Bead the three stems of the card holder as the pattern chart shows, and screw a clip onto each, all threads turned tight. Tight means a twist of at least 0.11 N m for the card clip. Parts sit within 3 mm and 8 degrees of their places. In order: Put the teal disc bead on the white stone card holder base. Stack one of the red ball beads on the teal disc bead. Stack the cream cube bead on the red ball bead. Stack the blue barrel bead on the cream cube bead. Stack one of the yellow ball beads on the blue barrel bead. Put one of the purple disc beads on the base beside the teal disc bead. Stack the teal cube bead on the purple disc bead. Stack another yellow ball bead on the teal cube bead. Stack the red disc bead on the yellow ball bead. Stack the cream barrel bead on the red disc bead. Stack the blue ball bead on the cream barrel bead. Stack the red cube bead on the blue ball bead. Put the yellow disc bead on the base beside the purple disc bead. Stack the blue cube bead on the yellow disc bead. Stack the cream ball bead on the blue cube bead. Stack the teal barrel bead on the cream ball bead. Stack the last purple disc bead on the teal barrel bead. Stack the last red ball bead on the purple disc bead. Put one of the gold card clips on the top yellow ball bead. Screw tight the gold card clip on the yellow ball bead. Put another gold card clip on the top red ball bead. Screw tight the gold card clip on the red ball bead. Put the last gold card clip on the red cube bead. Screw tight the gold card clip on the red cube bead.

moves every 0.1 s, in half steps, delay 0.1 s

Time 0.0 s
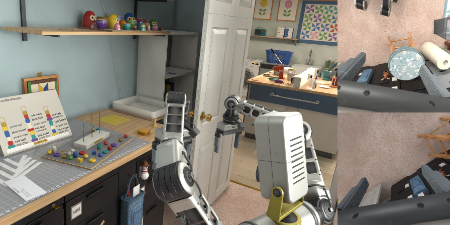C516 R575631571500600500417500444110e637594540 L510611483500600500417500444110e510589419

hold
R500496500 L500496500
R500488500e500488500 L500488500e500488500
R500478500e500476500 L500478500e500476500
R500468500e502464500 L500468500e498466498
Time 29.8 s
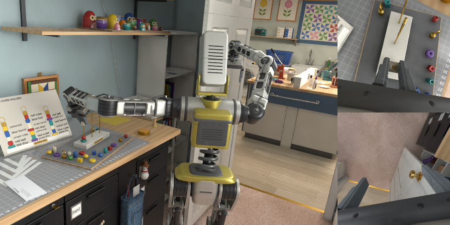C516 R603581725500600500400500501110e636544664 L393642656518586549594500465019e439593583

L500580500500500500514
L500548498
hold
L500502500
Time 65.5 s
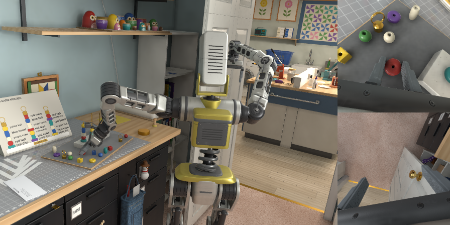C516 R602581725500600500400500501110e636544664 L396671627434574489483500599033e441578585

hold
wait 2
L503472506500502500500e512490487
L506444515500506500500e525474475
L518420535500516500500e531464476
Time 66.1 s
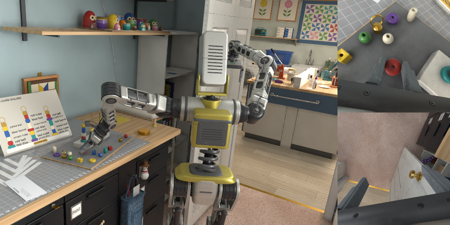C516 R602581725500600500400500501110e636544664 L396667628434574489484500599033e442577584

L525410556500524500500e530460484
L525410574500528500500e523464493
L520416583500530500500e514474504
L515422591500532500500e502482512
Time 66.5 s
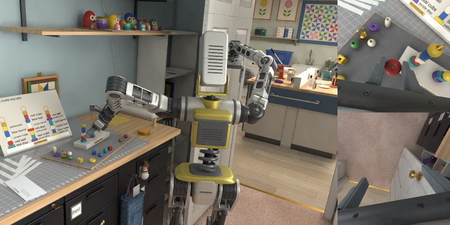C516 R603581725500600500400500501110e636544664 L401649640433574501502500600033e448569580

L510426596500532500500e494488519
L507428600500530500500e485496526
L508432598500528500500e480500530
L506444581502524500500e483502526
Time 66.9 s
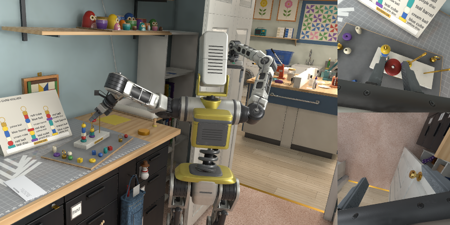C516 R602581725500600500400500501110e636544664 L404633660435574515524501597033e447566584

L504458561502520500500e485504520
L502476533
hold
hold
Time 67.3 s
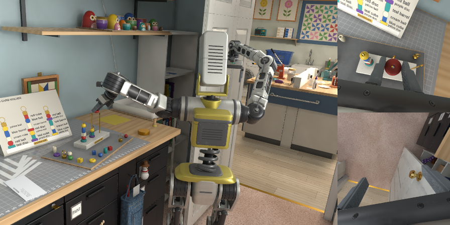C516 R602581725500600500400500501110e636544664 L404626671437574523535500594033e444567589

L500500500
L498500502
L481502506
L466504512
L468510512
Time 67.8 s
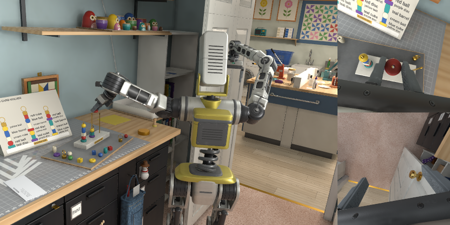C516 R603581725500600500400500501110e636544664 L402626672437574523535500594033e444567589

L479518507
L492528503
L498540502
L500568500
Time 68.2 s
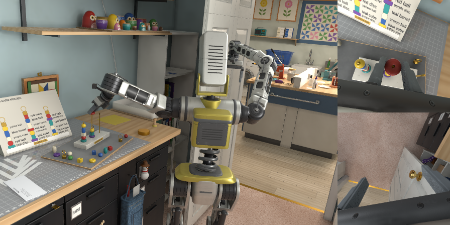C516 R602581725500600500400500501110e636544664 L398630673437574523535500594033e441569592

L500590500
L500590500e477530523
L500572500500500500514e481528520
L500540500
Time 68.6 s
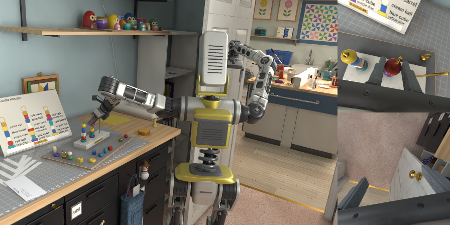C516 R602581725500600500400500501110e636544664 L398648674437574523535500594034e438573596

hold
hold
hold
hold
L526490485
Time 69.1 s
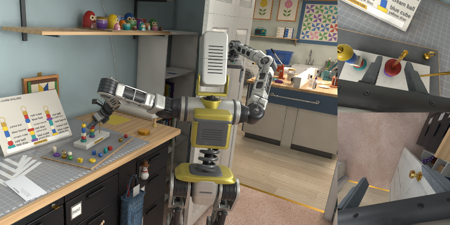C516 R602581725500600500400500501110e636544664 L398651674437574523535500594047e436575598

L547482466500496500500
L539484428500492500500
L517492397500488500487e551462434
L489502382500486500500e557466429
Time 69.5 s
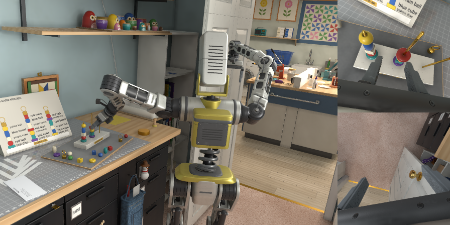C516 R603581725500600500400500501110e636544664 L405648666436574521532500595047e441570592

L464510385500486500500e554476440
L436520401498484500500e533490464
L414526418498484500500e508504487
L397532440500484500500e483514510
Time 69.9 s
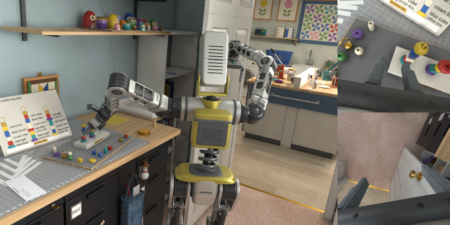C516 R603581725500600500400500501110e636544664 L395651640434574513520500598034e451565580

L389534456500484500500e466522526
L387536465500486500500e459528539
L389534470500486500500e456532545
L406528478500488500500e462530542
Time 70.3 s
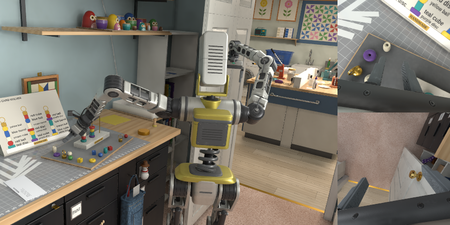C516 R602581725500600500400500501110e636544664 L372658631433574507510500600034e445570584

L430520483500492500500e471524535
L461512491
hold
hold
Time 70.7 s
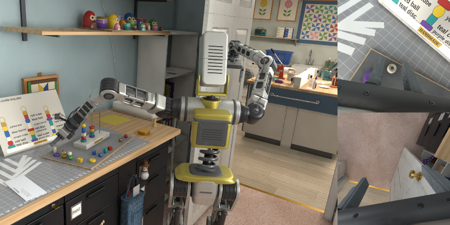C516 R602581725500600500400500501110e636544664 L359662628433574503505500600034e439574591

L500498502500498500500
hold
hold
L500520500
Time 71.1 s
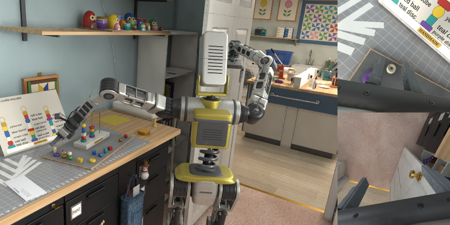C516 R602581725500600500400500501110e636544664 L359662628433574503504500600034e439575592

L500536500
L500540502
L500532500
L502518500
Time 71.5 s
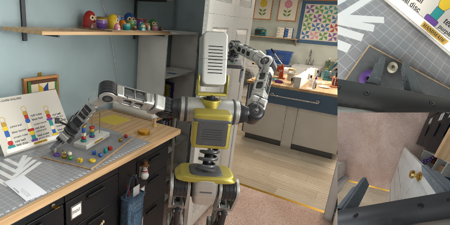C516 R602581725500600500400500501110e636544664 L359669628433574503504500600034e437578593

L500506500
hold
L500500500500500500466
hold
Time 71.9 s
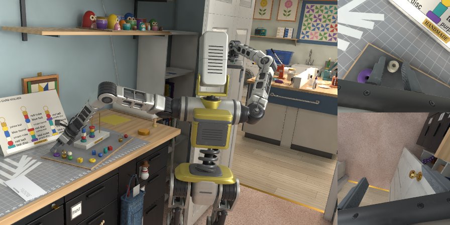C516 R602581725500600500400500501110e636544664 L359670628433574503504500600034e436580594

hold
hold
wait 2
L501472506500502500500
L506442519500504500500e515468490
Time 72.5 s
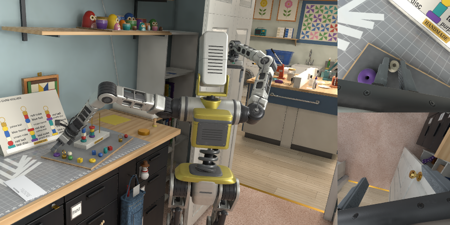C516 R602581725500600500400500501110e636544664 L359670628433574503504500600020e436580593

L515420542498508500500e519458492
L526416568500512500500
L542420578500514500500
L559426578500516500500
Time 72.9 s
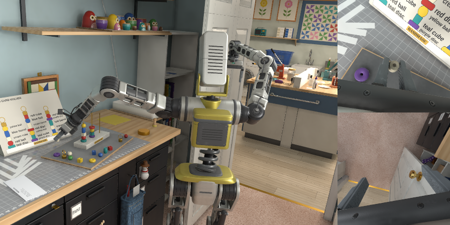C516 R603580725500600500400500501110e636544664 L361657634433574505508500600020e440571592

L573434574500516500500
L582440569500516500500e522474487
L588444568500514500500
L588446566502514500500
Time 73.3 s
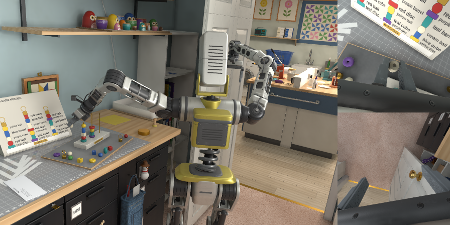C516 R603581725500600500400500501110e636544664 L377641652434574514521501598020e445564591

L590448566500514500500
L587448563500514500500
L574456554500512498500
L555468541500510498500e499496504
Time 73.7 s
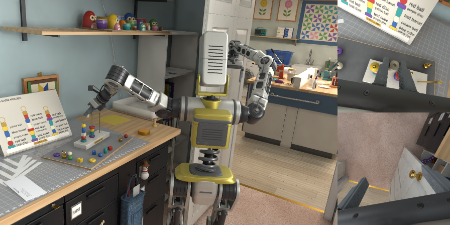C516 R602581725500600500400500501110e636544664 L396629666436574520531501595020e448559591

L529484522
L509496507
hold
hold
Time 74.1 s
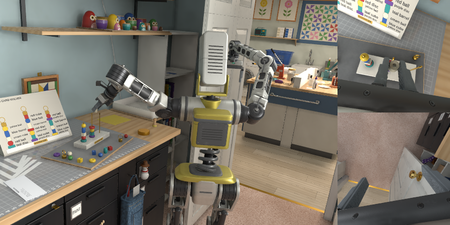C516 R602581725500600500400500501110e636544664 L404625671437574523535501594020e448558592

L479502509
L462506515
L468516512
L487526504502500500500
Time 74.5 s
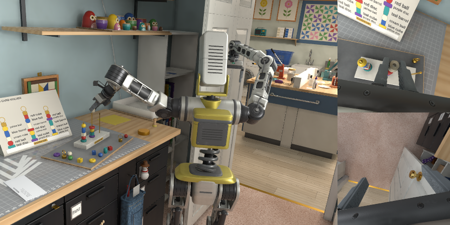C516 R602581725500600500400500501110e636544664 L399626673437575523535501594020e446559594

L498550502
L500576500
L500590500
L500582500500500500514
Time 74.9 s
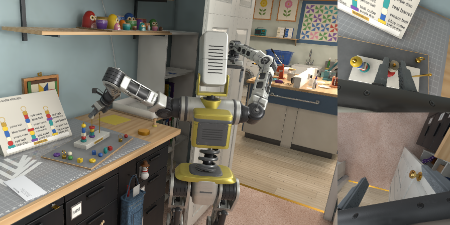C516 R602581725500600500400500501110e636544664 L398638674437574524535500594020e443563597

L502550500
hold
hold
hold
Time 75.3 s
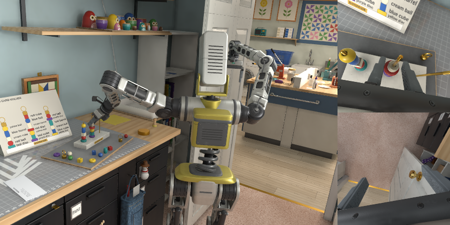C516 R602581725500600500400500501110e636544664 L398647674437574524535500594034e439567600

hold
L524492487500492500500
L548488468500480500500e508494487
L558498439500460500500e505498489
L553516414500442500500e498504500
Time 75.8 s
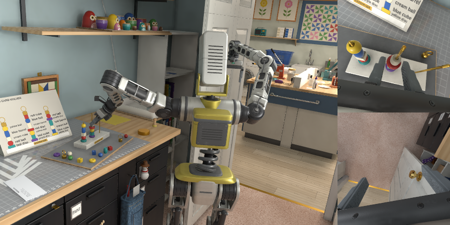C516 R602581725500600500400500501110e636544664 L402646672437574521531500595034e440566599

L541530398498432500500e493508507
L534536395498428500500
L530540395500426500500
L529540397500428500500
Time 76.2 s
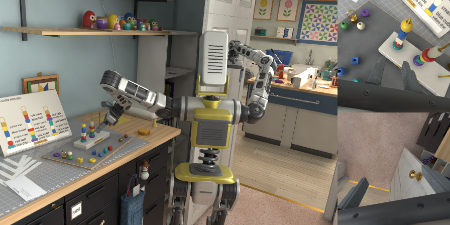C516 R602581725500600500400500501110e636544664 L412651651434574489483500599034e439567599

L531540397498428500500
L533540399498430500500
L529532417498442500500
L522524438500456500500e499508490
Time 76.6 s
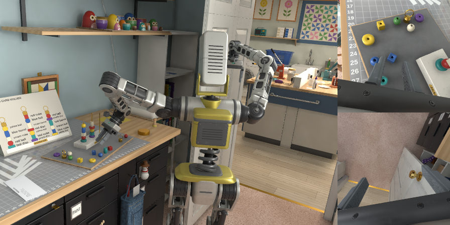C516 R602581725500600500400500501110e636544664 L419659629448574458436500577034e438569601

L512514465500474500500e499506490
hold
hold
hold
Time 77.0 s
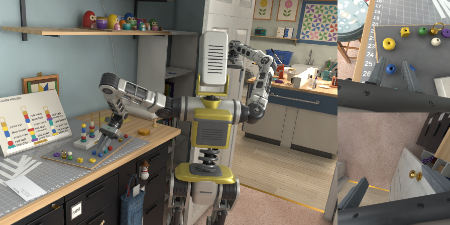C516 R602581725500600500400500501110e636544664 L422662621458574448421499562034e438570599

L500520502
L500538500
L500542500
L500534500
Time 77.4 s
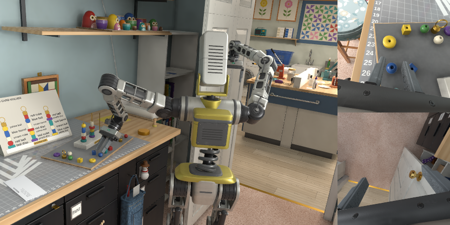C516 R603581725500600500400500501110e636544664 L422665621458574447421500562034e436572602

L500520500
hold
hold
L502498502500500498466
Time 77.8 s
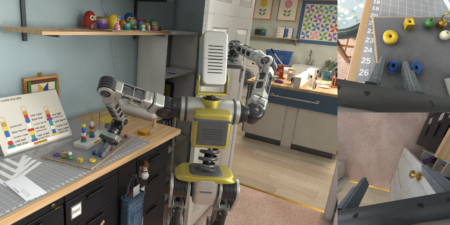C516 R602581725500600500400500501110e636544664 L422671621458574447422500562034e434575604

hold
L500500500
hold
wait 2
L497472510500508500500
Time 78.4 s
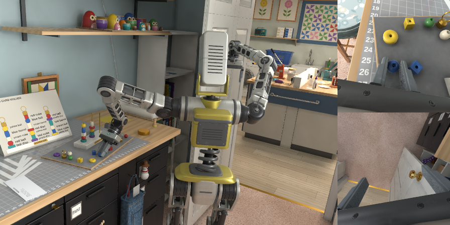C516 R602581725500600500400500501110e636544664 L422671621459574447422500562024e434575604

L489444523500518500500
L477426552500538500500
L468422581500558500500
L462422596500570500500e521476476
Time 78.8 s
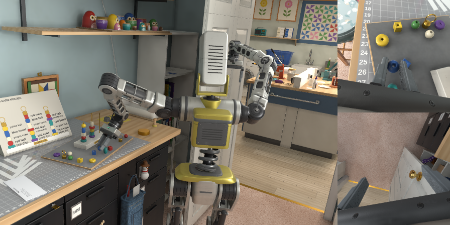C516 R602581725500600500400500501110e636544664 L420663624454575452428500569024e438570601

L461422600500572500500e522478473
L461422600502572502500e524478473
L463420600502572502500e526480473
L467420601500572500500e522486473
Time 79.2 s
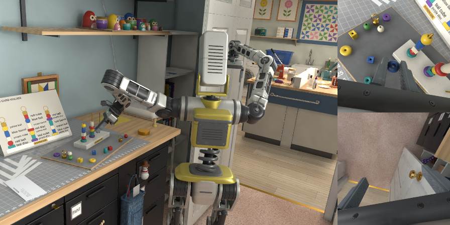C516 R602580725500600500400500501110e636544664 L412644647435575484476500597024e442565595

L469424597500570500500
L474436581502558500500
L480452562502544500500
L489474535500526500500
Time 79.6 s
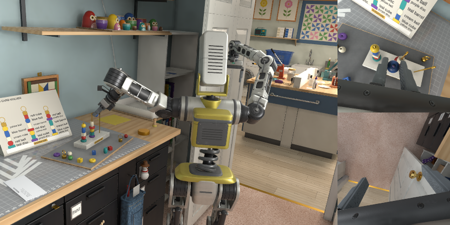C516 R602581725500600500400500501110e636544664 L405629667435574516524500597024e446562591

hold
L500500502
hold
L498500500
L483502506
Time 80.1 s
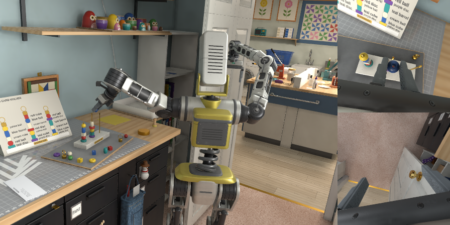C516 R602581725500600500400500501110e636544664 L404625672437574523535500594024e446562590

L468506512
L470512512
L481518506
L494532501
